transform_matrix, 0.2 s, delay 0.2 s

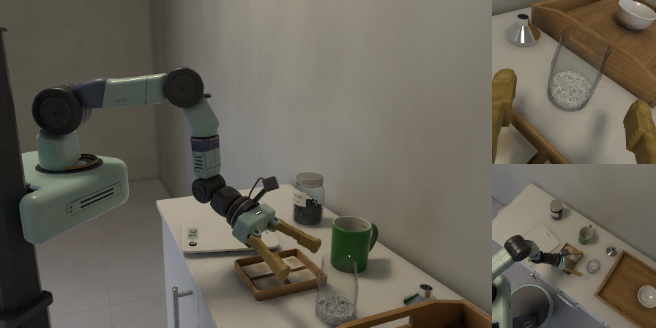R 150 -425 86, -19 -90 -39, -98 21 -1, 100. Camera -474 -594 439, 88 38 -27, 40 -92 1
matrix: -0.093 -0.977 -0.192 0.150 -0.374 0.213 -0.903 -0.425 0.923 -0.012 -0.385 0.086; gripper: 0.100

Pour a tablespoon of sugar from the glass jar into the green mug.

matrix: -0.080 -0.980 -0.184 0.149 -0.368 0.200 -0.908 -0.430 0.926 -0.005 -0.377 0.083
